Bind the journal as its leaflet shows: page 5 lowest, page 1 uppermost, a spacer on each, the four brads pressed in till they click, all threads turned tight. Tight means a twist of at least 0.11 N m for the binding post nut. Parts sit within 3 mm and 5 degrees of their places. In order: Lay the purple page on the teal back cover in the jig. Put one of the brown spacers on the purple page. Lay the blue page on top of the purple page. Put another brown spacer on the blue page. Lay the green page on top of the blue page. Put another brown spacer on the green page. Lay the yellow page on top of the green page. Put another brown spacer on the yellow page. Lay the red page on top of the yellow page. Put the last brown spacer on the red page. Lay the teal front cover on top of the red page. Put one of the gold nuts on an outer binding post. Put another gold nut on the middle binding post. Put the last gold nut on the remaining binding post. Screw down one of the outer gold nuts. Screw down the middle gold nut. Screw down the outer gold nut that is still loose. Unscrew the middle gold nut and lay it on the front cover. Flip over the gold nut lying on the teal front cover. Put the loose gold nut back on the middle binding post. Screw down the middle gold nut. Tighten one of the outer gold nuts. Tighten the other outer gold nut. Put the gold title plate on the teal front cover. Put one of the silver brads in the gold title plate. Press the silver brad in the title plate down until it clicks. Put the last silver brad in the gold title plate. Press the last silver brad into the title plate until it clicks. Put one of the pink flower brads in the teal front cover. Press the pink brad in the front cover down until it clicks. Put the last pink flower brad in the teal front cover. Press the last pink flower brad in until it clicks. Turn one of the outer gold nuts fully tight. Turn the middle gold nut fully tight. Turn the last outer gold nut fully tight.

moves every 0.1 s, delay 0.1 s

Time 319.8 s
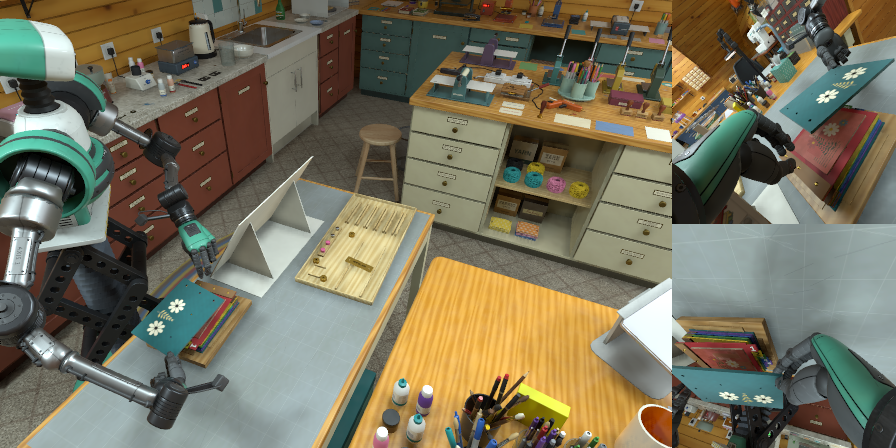C538 R406717404460502591495600496000t514542623i524553625m506553624r490543556l478542550e352654387 L408710465515596478440526575008t515466625i524444626m506443625r490460566l479461560e356676577

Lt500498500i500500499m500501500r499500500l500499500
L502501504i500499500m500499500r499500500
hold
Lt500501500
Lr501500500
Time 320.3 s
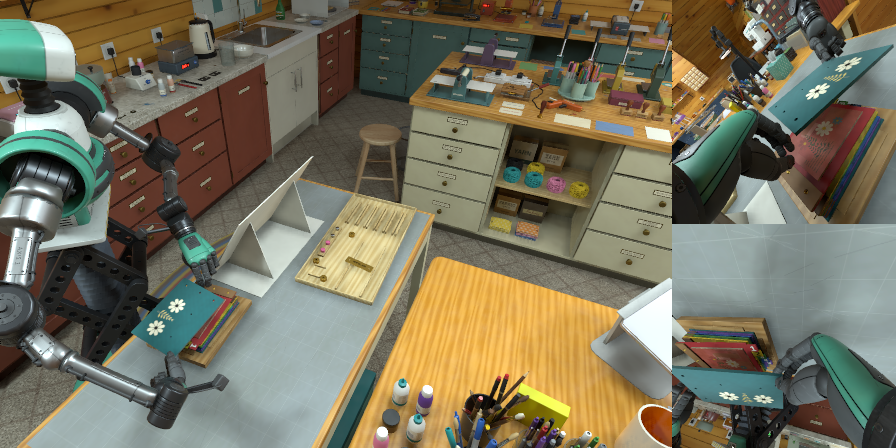C538 R406717404460502591495600496000t514542623i524553625m506553624r490543556l478542550e352654387 L409715462516597480440526576003t515462624i524445625m506444625r489460566l478461560e357677574

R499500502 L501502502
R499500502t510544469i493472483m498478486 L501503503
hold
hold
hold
